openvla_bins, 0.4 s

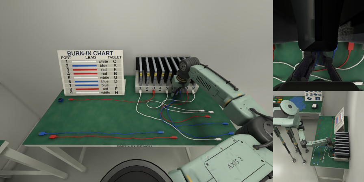R 257 11 732, 0 56 83, 100 1 0, 15. Base. Head 0 43. Camera 1351, 0 -73 -69

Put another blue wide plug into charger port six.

128 120 135 128 128 128 0 128 128 128 128 128
